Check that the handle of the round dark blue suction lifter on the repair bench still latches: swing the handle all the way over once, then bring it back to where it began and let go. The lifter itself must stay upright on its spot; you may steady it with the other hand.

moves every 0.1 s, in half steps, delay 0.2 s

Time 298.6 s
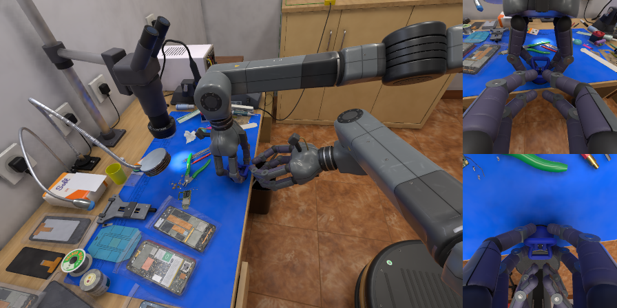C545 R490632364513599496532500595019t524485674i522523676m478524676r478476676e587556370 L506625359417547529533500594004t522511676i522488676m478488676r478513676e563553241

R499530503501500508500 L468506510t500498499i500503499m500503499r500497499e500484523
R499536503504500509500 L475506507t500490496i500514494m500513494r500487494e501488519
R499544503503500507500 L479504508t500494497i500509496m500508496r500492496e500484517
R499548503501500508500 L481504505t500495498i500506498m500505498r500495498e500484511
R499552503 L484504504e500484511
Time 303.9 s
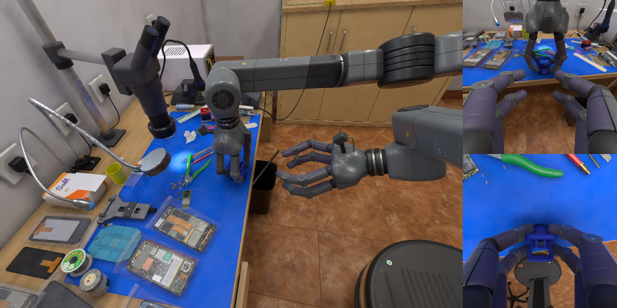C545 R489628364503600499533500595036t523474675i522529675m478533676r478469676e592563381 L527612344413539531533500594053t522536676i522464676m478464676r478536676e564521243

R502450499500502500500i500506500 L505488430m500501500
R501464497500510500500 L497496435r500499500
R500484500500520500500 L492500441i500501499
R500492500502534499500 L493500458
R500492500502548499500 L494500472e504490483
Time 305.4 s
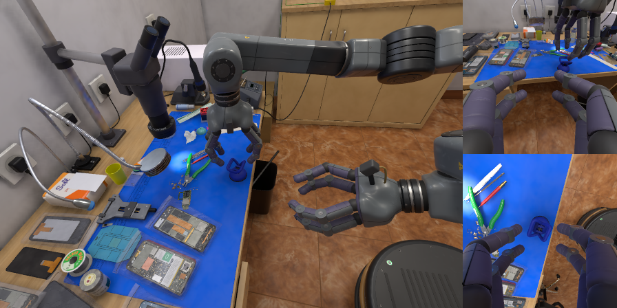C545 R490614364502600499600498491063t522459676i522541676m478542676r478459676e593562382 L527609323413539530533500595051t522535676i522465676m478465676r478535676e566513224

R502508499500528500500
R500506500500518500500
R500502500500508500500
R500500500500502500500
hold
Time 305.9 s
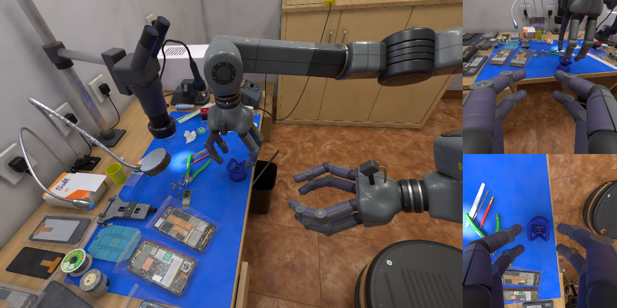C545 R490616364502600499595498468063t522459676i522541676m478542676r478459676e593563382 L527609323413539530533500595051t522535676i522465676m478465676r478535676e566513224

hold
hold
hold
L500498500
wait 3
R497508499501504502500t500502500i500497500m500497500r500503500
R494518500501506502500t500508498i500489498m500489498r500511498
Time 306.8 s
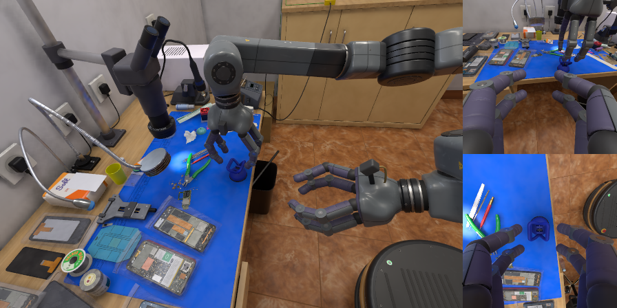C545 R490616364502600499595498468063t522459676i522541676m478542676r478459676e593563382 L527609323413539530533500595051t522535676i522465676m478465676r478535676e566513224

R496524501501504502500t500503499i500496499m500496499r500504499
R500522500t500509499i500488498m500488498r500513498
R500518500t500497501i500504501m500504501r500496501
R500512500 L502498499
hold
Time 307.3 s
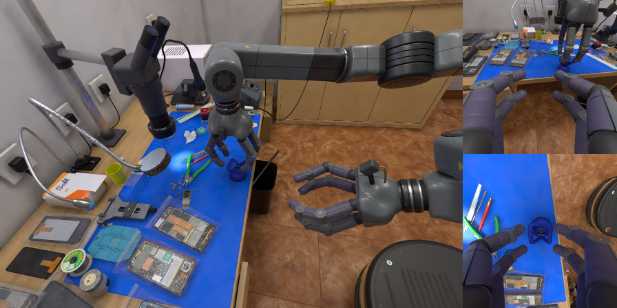C545 R489620364501600499594499465051t522464675i522534675m478535675r478466675e594564382 L527609323413539530533500595051t522535676i522465676m478465676r478535676e566513224

hold
R500500500
L500500500
Rt500504500i500496500m500496500r500504500
R500506500t500512500i500488500m500488500r500512500
R500510500
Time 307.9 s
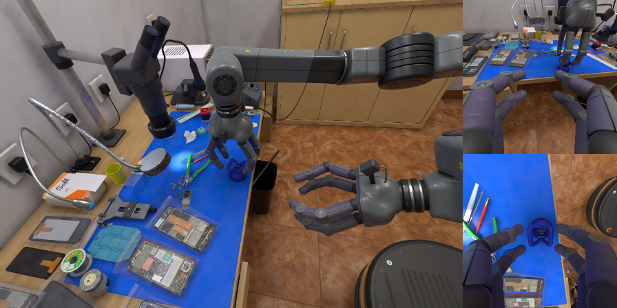C545 R489622364501600499594499465056t522462676i522538676m478538676r478462676e594565382 L527609323413539530533500595051t522535676i522465676m478465676r478535676e566513224

R500508500t500512500i500493500m500488500r500512500
R500504500499500498500t500503499i500494499m500496499r500504499
Rt500511496i500481494m500484495r500515495
R498506501499500496500t500519492i500470488m500473489r500526489
R496504501497500493500t500522492i500467487m500471488r500529488
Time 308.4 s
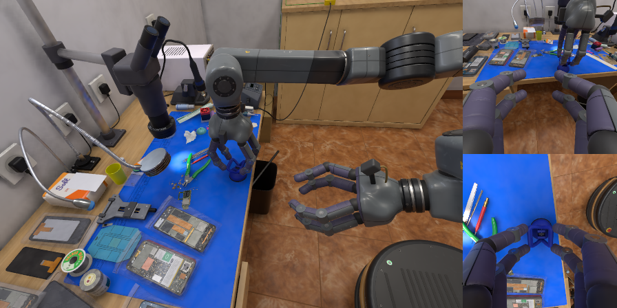C545 R489623364501600499594498465043t523470676i522532676m478530676r478471676e593565381 L527609323413539530533500595051t522535676i522465676m478465676r478535676e566513224

R494502502496500491500i500469489m500473490
R494506502496500491500t499516494i500479493m500484494r500523491
R496508501496502491500t499511496i500479493m500483494
R498508501497500493500m500484494r500524490
R501510502498500494500
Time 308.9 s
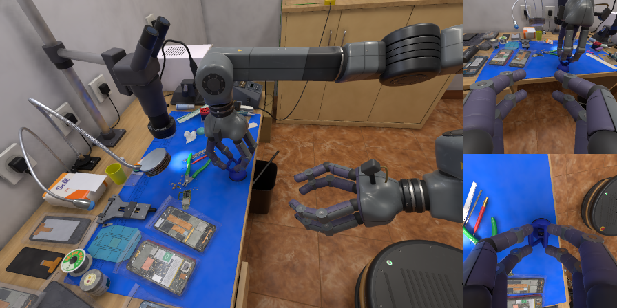C545 R488622364508600497593491465024t523479672i522523673m478518672r478476674e589557374 L527609322413539530533500595051t522535676i522465676m478465676r478535676e566513224

R501510502
hold
hold
R500508500t500508497i500483494m500488495r500518493
Rt500503499i500494498m500496499r500506498
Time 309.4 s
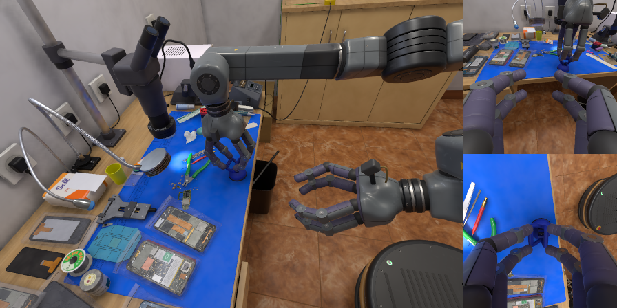C545 R488621365510599496593489465024t523479672i522523673m478518672r478476674e587554372 L527609322413539530533500595051t522535676i522465676m478465676r478535676e566513224

R502504499t500499500i500501500m500501500r500499500
R503500501t500498500i500502500m500502500r500498500
R501492502498500501500t500496500i500503500m500503500r500497500
R501478502500500504500t500495500i500504500m500504500r500495500
R503462501502500512500t500485502i500514501m500517502r500486501
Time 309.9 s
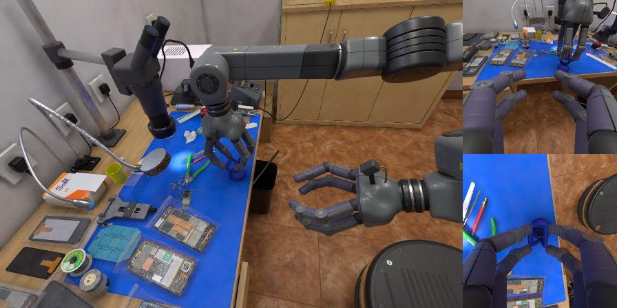C545 R488621365510599496593489465028t523477672i522525673m478520672r478474674e588555372 L527609323413539530533500595051t522535676i522465676m478465676r478535676e566513224

R506454500503500518500t499482503i500517502m500521503r500484501
R513448499502500521500t499485503i500515502m500519503e536530567
R516438498503498525500t499491502r500492501e542516576
R518432497504498528500i500504501m500505501e546510577
R523432498504498533500t500498500
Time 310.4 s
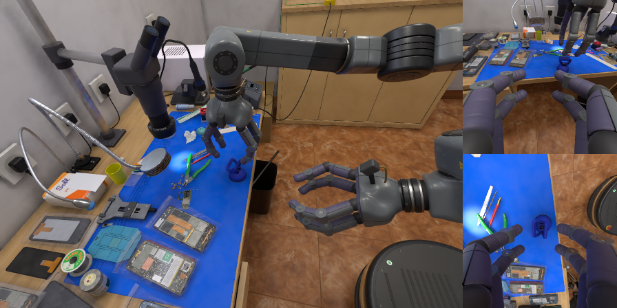C545 R489608365492600499593507465066t522457676i522542676m478542675r478457676e596562389 L527609323413539530533500595051t522535676i522465676m478465676r478535676e566513224

R525436497502500533500
R523452498502500529500i500501500m500501500
R516466498503498525500
R510484498
hold
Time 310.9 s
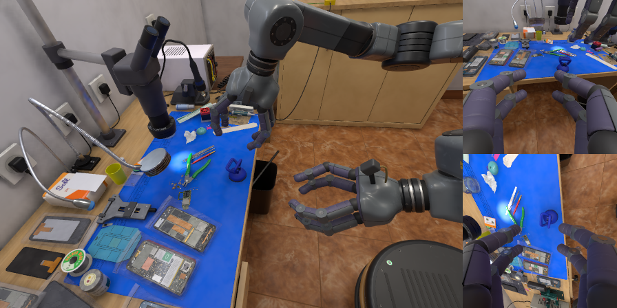C545 R494593364464593503588535467070t522456676i522544676m478544676r478456676e609566405 L527609323413539530533500595051t522535676i522465676m478465676r478535676e566513224

R497500499500500500500
hold
hold
hold
hold
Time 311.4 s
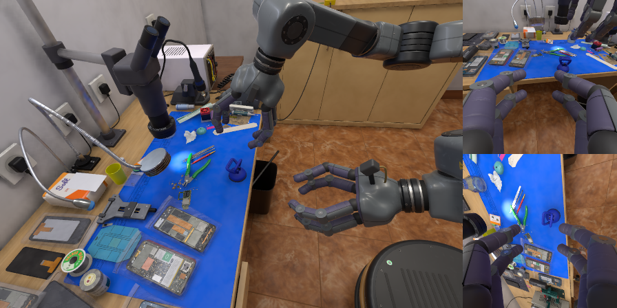C545 R494592364463593503587536467070t522456676i522545676m478544676r478456676e610566406 L527609323413539530533500595051t522535676i522465676m478465676r478535676e566513224

hold
hold
hold
hold
hold
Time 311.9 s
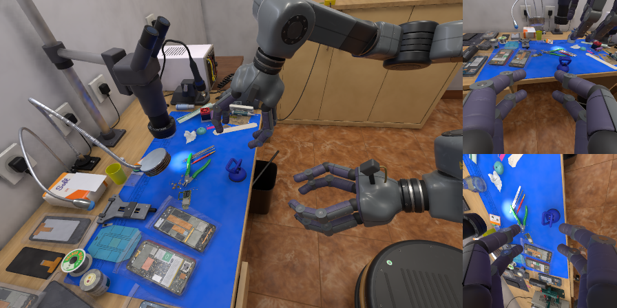C545 R494592364463593503587536467070t522456676i522545676m478544676r478456676e610566406 L527609323413539530533500595051t522535676i522465676m478465676r478535676e566513224

hold
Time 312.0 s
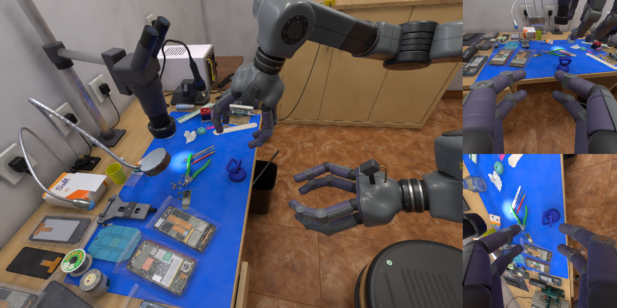C545 R494592364463593503587536467070t522456676i522545676m478544676r478456676e610566406 L527609323413539530533500595051t522535676i522465676m478465676r478535676e566513224

hold
hold
hold
hold
hold
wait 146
done
